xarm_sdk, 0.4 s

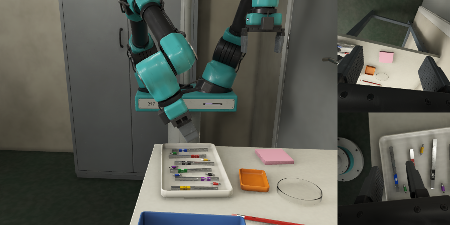R 728 -23 62, -4 49 -87, 100 8 0, 40. L 545 205 271, 0 0 -100, 0 100 0, 94. Camera 1480 -79 347, -96 0 -29, 0 100 0
right.set_servo_cartesian([728.0, -22.7, 62.4, -179.9, -29.5, 94.3])
right.set_gripper_position(365)
left.set_servo_cartesian([544.8, 205.2, 270.9, -180.0, 0.1, 179.9])
left.set_gripper_position(850)

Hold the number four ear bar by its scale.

right.set_servo_cartesian([728.0, -22.7, 58.4, -180.0, -29.8, 94.2])
left.set_servo_cartesian([544.9, 205.2, 270.8, -179.9, 0.0, 180.0])
